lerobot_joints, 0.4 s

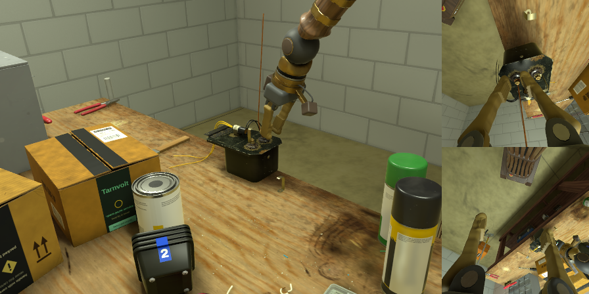R joints 130 10 80 97 128 84 -99, 363 21 379, 0 0 -100, 0 100 0, 100. L joints 122 35 20 97 -67 -22 14, 548 296 113, 32 -14 -94, 41 91 0, 19. Torso joints 458. Camera 322 1119 468, 36 -83 -42, -93 -37 -6
{"right_j1.pos": 130.1, "right_j2.pos": 10.5, "right_j3.pos": 79.7, "right_j4.pos": 97.3, "right_j5.pos": 128.0, "right_j6.pos": 84.1, "right_j7.pos": -98.8, "right_grip.pos": 100, "left_j1.pos": 122.3, "left_j2.pos": 34.7, "left_j3.pos": 20.4, "left_j4.pos": 96.6, "left_j5.pos": -66.6, "left_j6.pos": -21.8, "left_j7.pos": 14.0, "left_grip.pos": 19, "t1.pos": 457.7}

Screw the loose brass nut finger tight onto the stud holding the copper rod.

{"right_j1.pos": 130.1, "right_j2.pos": 10.4, "right_j3.pos": 79.6, "right_j4.pos": 97.4, "right_j5.pos": 128.0, "right_j6.pos": 84.0, "right_j7.pos": -98.8, "right_grip.pos": 100, "left_j1.pos": 140.5, "left_j2.pos": 34.6, "left_j3.pos": 5.8, "left_j4.pos": 116.9, "left_j5.pos": -75.8, "left_j6.pos": -15.0, "left_j7.pos": 26.0, "left_grip.pos": 40, "t1.pos": 458.2}
